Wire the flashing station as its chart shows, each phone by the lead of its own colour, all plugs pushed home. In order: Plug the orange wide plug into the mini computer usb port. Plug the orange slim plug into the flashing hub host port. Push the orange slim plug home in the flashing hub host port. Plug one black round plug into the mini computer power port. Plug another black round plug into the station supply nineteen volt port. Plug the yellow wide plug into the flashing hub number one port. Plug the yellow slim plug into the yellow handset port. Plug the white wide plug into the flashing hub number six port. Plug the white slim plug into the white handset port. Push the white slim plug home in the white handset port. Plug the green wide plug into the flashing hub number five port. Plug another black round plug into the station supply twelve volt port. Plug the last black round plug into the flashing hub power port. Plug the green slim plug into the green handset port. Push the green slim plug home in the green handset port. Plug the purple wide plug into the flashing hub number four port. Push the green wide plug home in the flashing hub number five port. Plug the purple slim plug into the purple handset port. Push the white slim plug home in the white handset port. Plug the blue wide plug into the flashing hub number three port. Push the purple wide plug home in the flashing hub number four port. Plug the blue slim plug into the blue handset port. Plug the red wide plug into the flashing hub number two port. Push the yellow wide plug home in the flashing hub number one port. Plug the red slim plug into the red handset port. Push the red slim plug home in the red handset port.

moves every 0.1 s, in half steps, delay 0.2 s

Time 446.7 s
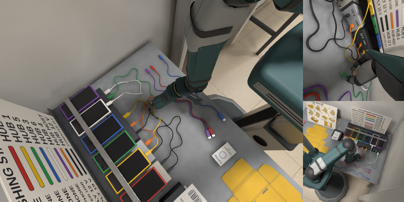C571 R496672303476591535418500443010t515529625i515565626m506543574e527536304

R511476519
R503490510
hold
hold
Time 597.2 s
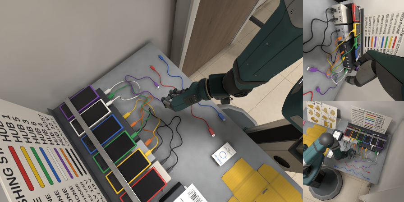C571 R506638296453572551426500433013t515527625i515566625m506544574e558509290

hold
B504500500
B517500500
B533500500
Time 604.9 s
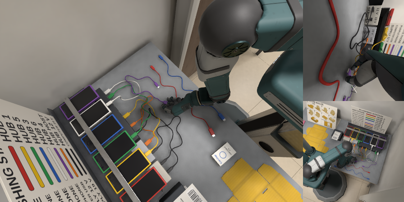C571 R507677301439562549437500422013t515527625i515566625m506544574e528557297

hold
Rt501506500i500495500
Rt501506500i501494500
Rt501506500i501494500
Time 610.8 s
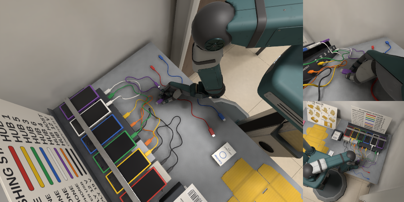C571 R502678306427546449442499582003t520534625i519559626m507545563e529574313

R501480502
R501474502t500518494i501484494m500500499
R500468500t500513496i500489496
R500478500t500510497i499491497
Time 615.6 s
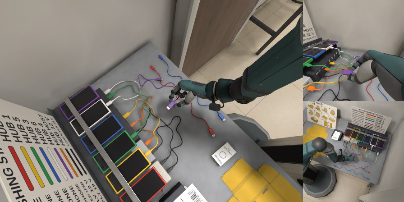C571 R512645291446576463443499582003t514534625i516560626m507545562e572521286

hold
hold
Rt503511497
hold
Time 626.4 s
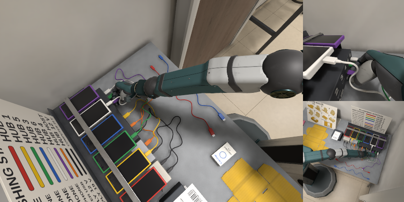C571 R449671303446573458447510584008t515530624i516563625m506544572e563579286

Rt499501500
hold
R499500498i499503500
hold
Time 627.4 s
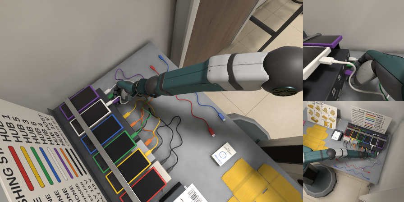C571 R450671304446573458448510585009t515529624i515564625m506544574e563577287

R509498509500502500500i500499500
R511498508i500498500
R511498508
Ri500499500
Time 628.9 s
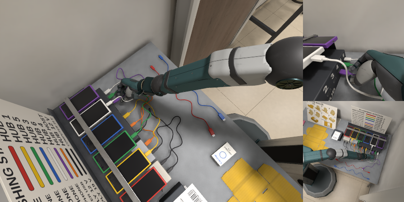C571 R454671307442572461448505585009t515529624i515564625m506544574e563573289

hold
hold
R500500500t500505500i501495500
hold
Ri501495500
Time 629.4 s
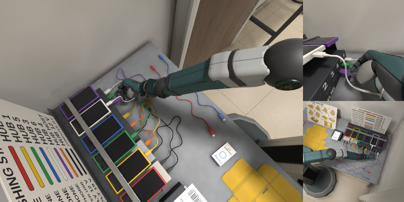C571 R454671307439570462447500585009t515529624i515564625m506544574e563574288

Rt500504500i500495500
Rt500502499i500497499
Rt500508498i501491497m500500498
Rt500502499i501496499m501500500
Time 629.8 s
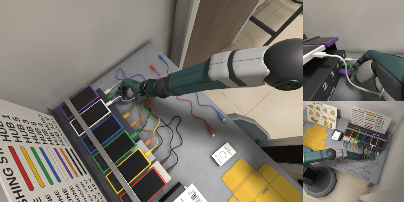C571 R454671307439570462447500585002t515534624i516559626m506544574e563574288

Rt500508498i501492498m500500498
Rt501514495i502486495m500500497
Rt502517494i503484493
Rt501514495i502487495m500500497
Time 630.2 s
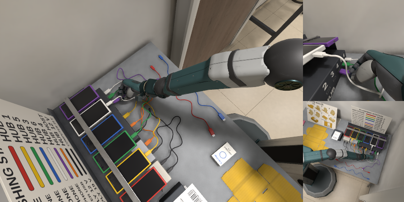C571 R454671307439570462447500585000t515537623i517554625m507544573e563574288

Rt500508497i501492497m500500497
Rt499503499i499497499m500500497
Rm500500497
hold
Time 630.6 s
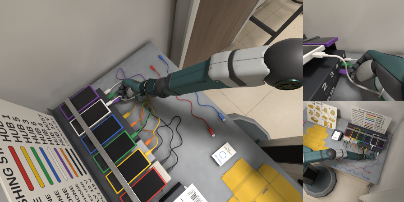C571 R454671307439570462447500585000t516539623i517552624m506544570e563574288

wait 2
Rm500501499
R499498498
Ri500497499
Rt500503499
R500500500
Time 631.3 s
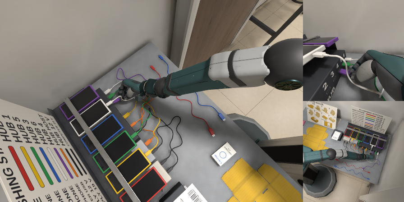C571 R454671307439570462447500585000t515538624i517553625m506545566e563574288

Ri501498499
Rm500499501
R498500501
R496498502t501505499i500496499
R495498503
R494498501
R494500497
R493500492i501496499m500500499
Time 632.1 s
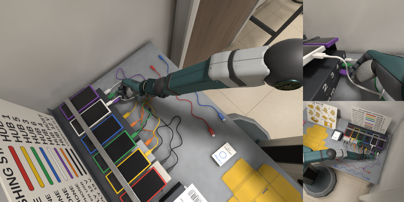C571 R453671307439570462447500585000t515539624i516553625m506544567e563574288

R492500490t502502499i501497499
R491500491501498502500t502501500i500498499m500501500
R490500490t502500500m500500502
R489500488t502499501i500499500m500500503
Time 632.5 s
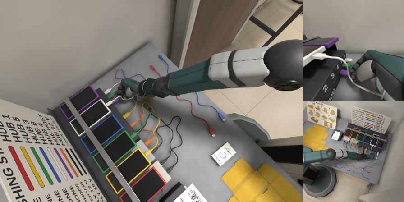C571 R453671307439570462447500585000t513540623i517553625m506544566e563575288

R486500487m500499503
R484500484500498500500
R485500481m500500502
R484500479i500499500
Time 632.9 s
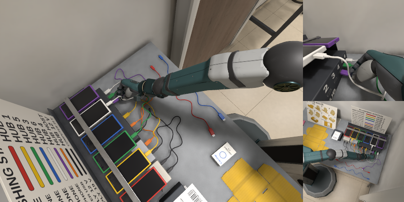C571 R452671307439570462447500585000t513540623i516554625m506544568e563576288

Rm500500502
hold
Rt502497501i500502500m500500504
R501504502
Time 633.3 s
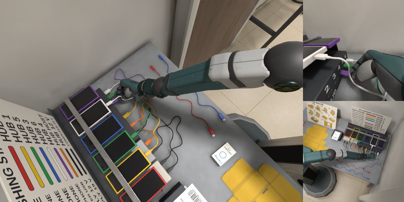C571 R451670305439569461446500584000t513540624i516555626m506544571e563576287

R502506504t500497501
hold
Rt500498500
Rt500499500
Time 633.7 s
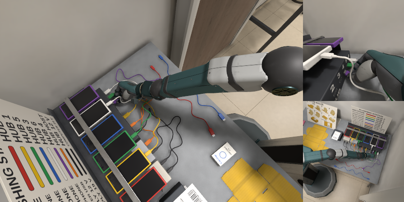C571 R450671304440570461445500584000t515538624i516556626m506544574e563578287

Rt500501500
Rt500501500
hold
R501500497
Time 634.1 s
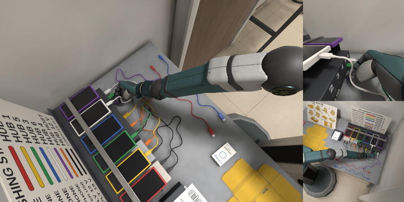C571 R450671304440570461446500584000t515536625i516557626m506544574e563578287

R502498499
R508494510500502500500
R513488520502502499500t500492500i499508500
R516484525505500493500t500491500i499509500
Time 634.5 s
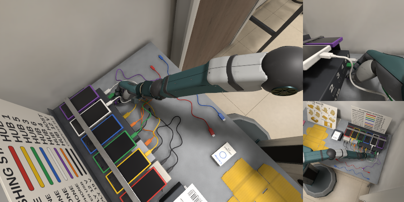C571 R450671304440570461446500584000t515537625i516557626m506544574e563577287

R512480526509496488500
R507480526513490482500
R507480526517486477500
R506478527518484474500
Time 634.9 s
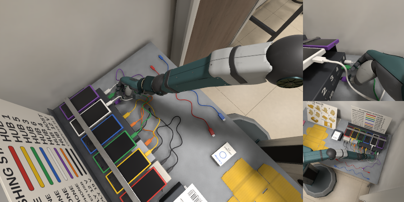C571 R453668309443573463445499584009t515530625i515564626m506544575e563571289

R504480523515484478500
R501488513508490486500
hold
hold
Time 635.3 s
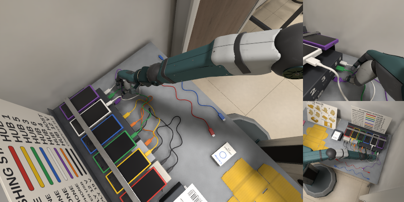C571 R455665314459585467437499578011t515528625i515565626m506544575e563566291

hold
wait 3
R499506489500498500500t500502500i500498500
R496512477500496500500t500506499i500494499m500500499
R497518470500496500500t500505500i500495500
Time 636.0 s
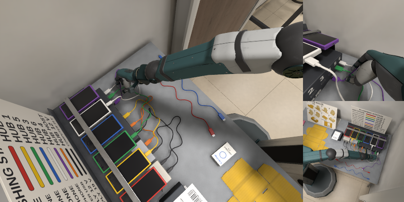C571 R455664315462587468436500577011t515528625i515565626m506544575e563566292

R496518472500496500500t500504499i500496499
R496518480t501507498i501494498m500500497
R496518489500498500500t501510497i501491497
R496518493m500500497
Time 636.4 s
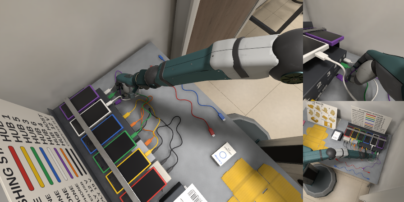C571 R454667310463587467434500575005t515532624i515561625m506544574e562569289

R497518495i501495499m500500497
R495518496m500500497
R496516497m500500497
R499512498t501503499i500498499m500500497
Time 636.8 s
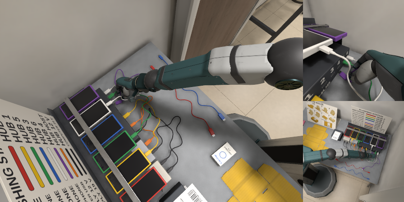C571 R454671308463587467433500574000t515538623i516555624m507544570e563574288

Rt501502500i499500500m500500497
Rt501500501i500502501m500500497
Rt501501500i500501500m500500499
Rt501505499i500496499m500500499
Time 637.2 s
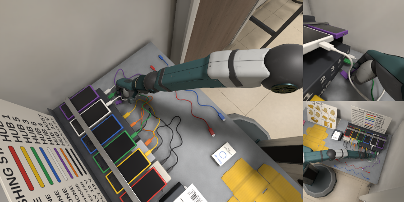C571 R453673308463587466433500574000t515538623i516555624m507544567e563577288

Rt501506498i500494498m500500498
Ri501495499
Rm500501498
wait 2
R500490504502498499500t501506498m500500499
R502478508504498498500i500496498
R504470511504496495500
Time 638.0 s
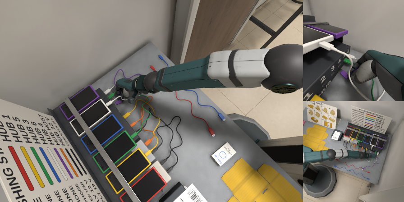C571 R453673307463587466433500574000t515539623i517554624m507545563e563577288

R504468511504496495500
R504470511504496495500i501496499
R505470513504496495500
R504466516506494494500
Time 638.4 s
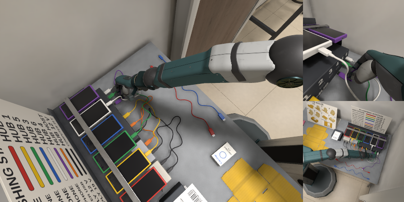C571 R454668309466588468431500573000t515539623i517554624m507545563e563571289

R505464518509492491500
R506462519510490490500
R506460519510488490500
R507462521510488490500
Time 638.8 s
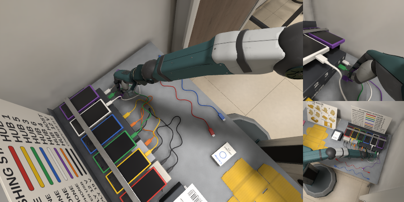C571 R455662313471591471428500570000t516539623i517553624m507545563e562564291

R510462522512486489500
R514464526515484490500
R521470530517480489500
R532482533520478487500
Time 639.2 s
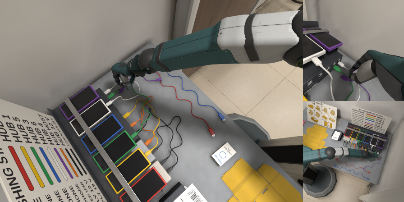C571 R457654317480595476423499563000t516539623i517553624m507545563e563558292

R541492532523474487500
R546500534524474489500
R548502533524472489500
R549502530523472487500
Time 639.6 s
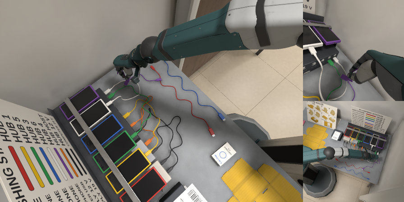C571 R463650324491599488414498550000t516539623i517554624m507545563e564550295

R549504523523472487500
R549504505522472490500
R550508486521470493500
R549510469522470495500
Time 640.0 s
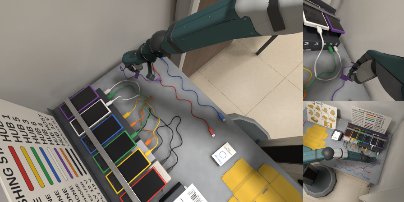C571 R472651330499600502406498535000t516539623i517554624m507545563e567544298

R548510458521470497500
R546510452521470500500
R547510449521470500500
R548512446520470498500
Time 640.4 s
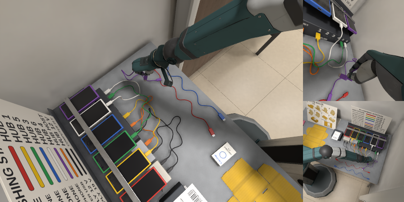C571 R483653326500598519401498511000t516539623i517554624m507545563e568536296

R546512447520470498500
R546512447521470500500
R544512451521472500500
R531508469513482499500
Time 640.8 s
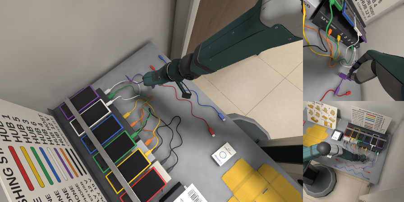C571 R493655316495594533401498489000t516539623i517554624m507545563e569530291

hold
hold
R500500500499500498500
R499500498
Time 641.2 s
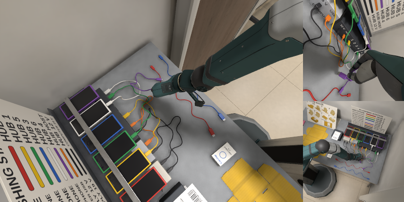C571 R499656309489590541403499476000t516539623i517554624m507545563e569528288

hold
R500500500
hold
hold
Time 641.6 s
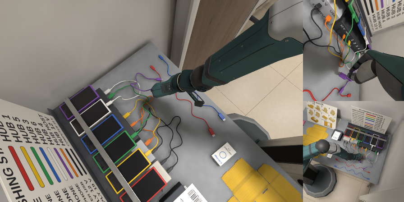C571 R499656309490591541403500476000t516539623i517554624m507545563e569528288

R518504488504496503500
R537510475508490502500
R546514468508488502500
R544514469508488502500
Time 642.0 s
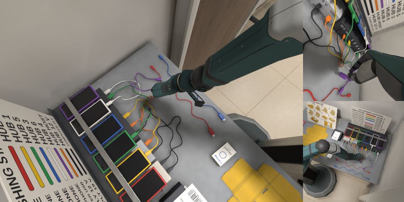C571 R499656309490591541403500476000t516539623i517554624m507545563e569527288

R536518474508490502500
R526520481505492502500
R514524492503496501500
R503522501
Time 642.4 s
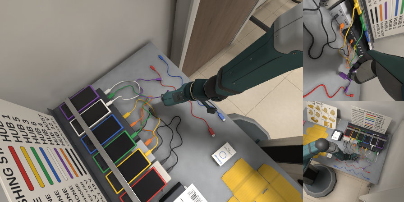C571 R508659303484588545405500468000t516539623i517554624m507545563e568527285

R490518508
R483514511
R481510515500502500500
R481508515
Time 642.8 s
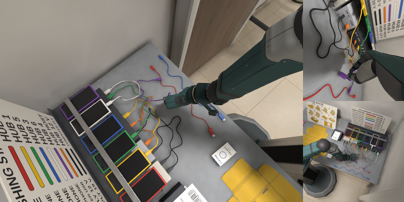C571 R509664302483587547406500465000t516539623i517554624m507545563e567531285

R481508515500502500500
R480510513
R482512512
R482514512500502500500
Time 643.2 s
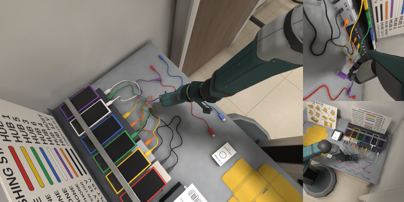C571 R505666305483587547406500466000t516539623i517554624m507545563e566534287

R484514513
R483514511
R483514511501502502500
R483516511
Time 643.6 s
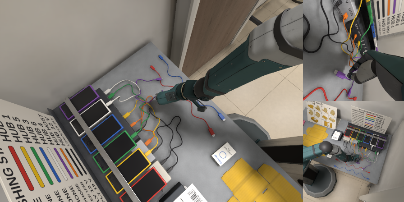C571 R502668307484587547405500467000t516539623i517554624m507545563e565538288

R485518510
R485520510
R487520509
R489518508500502500500
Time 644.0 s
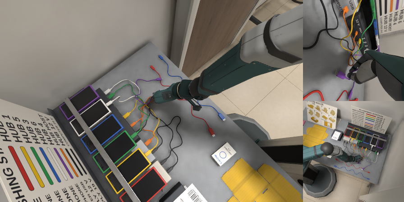C571 R499671310484587547405500468000t516539623i517554624m507545563e564542289

R493512504t500502499i500499499m500500502
Rt500497501i499504501m500499505
R500500500t499493501i498508501m500497508
Rt500492501i499508501m499499509
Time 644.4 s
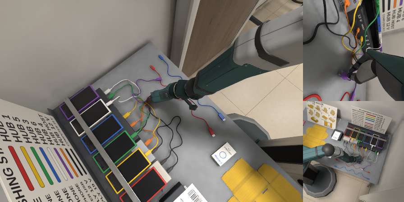C571 R496675312484587548405500469000t516539623i517554624m507545563e563547290

Rt500492501m499500507
Rt500493501
Ri499501500m500500502
Rt501495501
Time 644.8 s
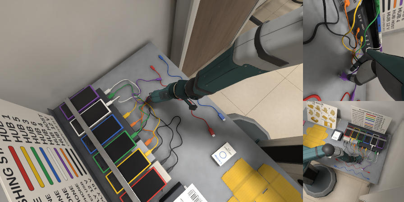C571 R496675312484587548405500469004t515534624i516562625m506543573e563547290

Rt501496501
hold
R500500500
R500492500t501497501
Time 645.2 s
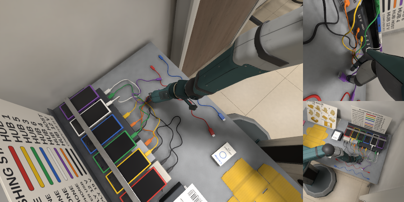C571 R496675312484587548405500469007t515531624i515563625m506543574e563547290

R500484500500500500500t502493501i500504500
R502476499501498502500t501495500
R506476494503496501500t500499500
R518478488509490504500
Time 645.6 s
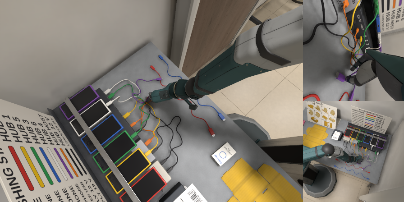C571 R496674312484587548405500469011t515527625i515563625m506543574e564545290

R530478479517484506500
R537480475521480509500
R535482476521482509500
R524490485512488505500
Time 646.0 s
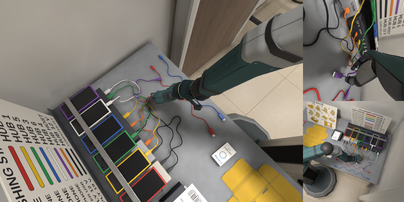C571 R499669309479583552407500463014t516526625i515566625m506543575e564540288

R509496495505496502500
hold
hold
R500500500
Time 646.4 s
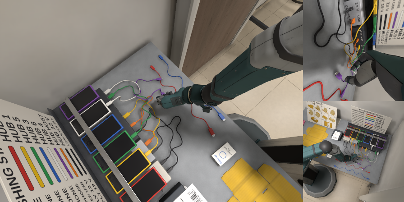C571 R503666306471577557411500455013t516526625i515566625m506543575e565538287

hold
hold
R502516508511494508500
R504532516524488514500
R506540519529486516500
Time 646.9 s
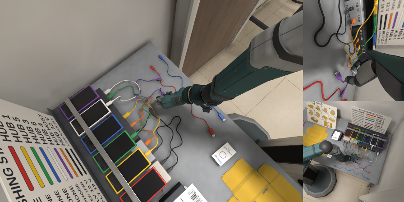C571 R503666306471577557411500455013t516526625i515566625m506543575e565538287

R504536516526490513500
R501528511514494508500
R499520507506498503500
R498514505
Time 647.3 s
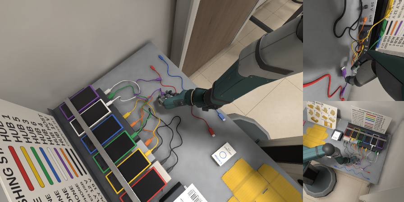C571 R504673310459563566415500448013t516526625i515566625m506543575e563549288

R497514506
R495512507500502500500
R495508507
R495506507
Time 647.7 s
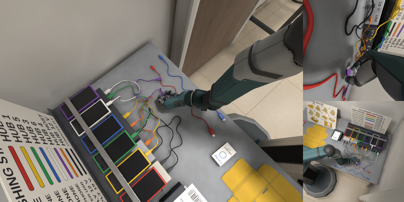C571 R503676311458560568415500447013t516526625i515566625m506543575e562554289

R497506504
R499504503t500500499
hold
Rt501507500i500497501
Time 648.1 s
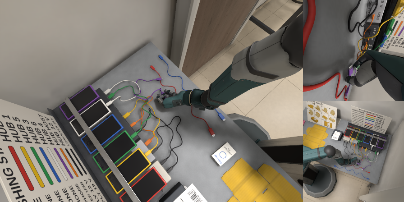C571 R502677312458560568415500448013t515527625i515566625m506543575e562556290

R500504500t501505500
Ri500496500
Rt501505500i501493500
Rt501505500i501492500
